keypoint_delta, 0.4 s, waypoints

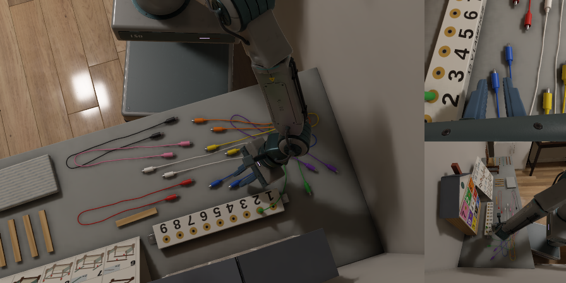R 68 1257 171, -50 82 -30, -50 0 86, 20. Camera 1309, -1 98 21, 100 1 0

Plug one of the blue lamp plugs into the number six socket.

R490537495503500497501500496
